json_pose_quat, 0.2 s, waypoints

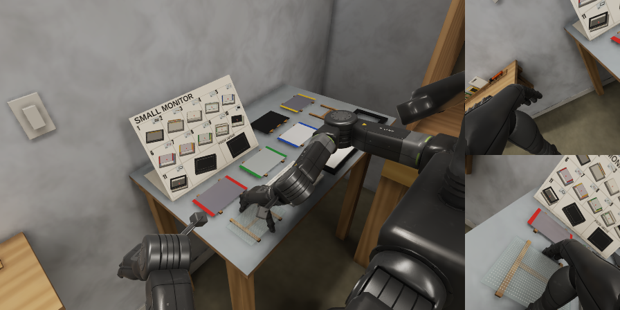R 434 90 13, 4 2 -100, 100 2 4, 96, tips 15 -14 122, 20 102 125, 4 107 125, -12 108 121, -28 106 101. L 438 420 103, 0 0 -100, -99 -17 0, 96, tips 15 12 123, 21 -106 124, 4 -106 125, -13 -107 122, -28 -104 102. Base. Camera 47 508 706, 59 -52 -62, -70 -71 -7
{"right": {"position": [0.434, 0.090, 0.013], "rotation": [0.009, 0.700, 0.714, 0.019], "gripper": 0.096, "thumb": [0.015, -0.014, 0.122], "index": [0.020, 0.102, 0.125], "middle": [0.004, 0.107, 0.125], "ring": [-0.012, 0.108, 0.121], "little": [-0.028, 0.106, 0.101]}, "left": {"position": [0.438, 0.420, 0.103], "rotation": [0.000, -0.766, 0.643, -0.002], "gripper": 0.096, "thumb": [0.015, 0.012, 0.123], "index": [0.021, -0.106, 0.124], "middle": [0.004, -0.106, 0.125], "ring": [-0.013, -0.107, 0.122], "little": [-0.028, -0.104, 0.102]}, "base": [0.000, 0.000, 0.000]}

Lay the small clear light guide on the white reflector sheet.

{"right": {"position": [0.433, 0.090, 0.012], "rotation": [0.012, 0.699, 0.714, 0.021], "gripper": 0.082, "thumb": [0.016, -0.008, 0.124], "index": [0.021, 0.097, 0.126], "middle": [0.004, 0.094, 0.125], "ring": [-0.012, 0.096, 0.121], "little": [-0.027, 0.098, 0.105]}, "left": {"position": [0.439, 0.420, 0.102], "rotation": [-0.001, -0.766, 0.643, 0.002]}}
